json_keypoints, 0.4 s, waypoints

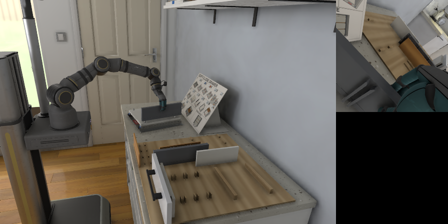R 595 78 116, 0 0 -100, 20 -98 0, 11, tips 13 27 104, 18 50 105, 4 51 105. Base. Camera 303 -1212 627, 23 90 -37, 97 -24 2
{"arm": {"points": [595.2, 77.6, 236.4, 591.6, 93.2, 116.5, 597.7, 62.9, 116.4], "thumb": [12.9, 26.8, 104.2], "index": [18.1, 50.1, 105.3], "middle": [3.8, 50.7, 105.2]}, "base": [0.0, 0.0, 0.000]}

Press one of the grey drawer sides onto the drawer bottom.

{"arm": {"points": [594.8, 77.5, 234.2, 592.5, 87.8, 114.2, 596.4, 68.2, 114.1], "thumb": [15.3, 43.0, 99.0], "index": [16.8, 40.1, 101.8], "middle": [3.9, 44.1, 102.3]}, "base": [0.0, 0.1, 0.000]}
